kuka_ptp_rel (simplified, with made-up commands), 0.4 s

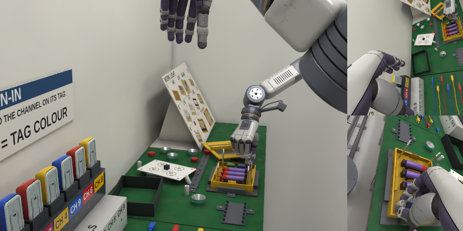R joints 7 73 -45 108 101 -43 -60, 338 -297 44, -13 4 -99, 34 94 0, 1, tips 15 35 124, 16 59 125, 7 44 64, -10 42 58, -22 42 52. L joints 76 68 -41 111 112 -91 -17, 440 270 479, 0 0 -100, -42 91 0, 96, tips 15 12 123, 21 -106 124, 4 -106 125, -13 -107 122, -28 -104 102. Torso joints 762. Base. Camera 307 1038 538, 20 -95 -25, -98 -22 2

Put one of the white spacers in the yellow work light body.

R: GRIP(8.0)
R: SET_thumb({thumb_x -0.9, thumb_y -8.6, thumb_z 1.1})
R: SET_index({index_x -1.7, index_y 7.6, index_z 1.2})
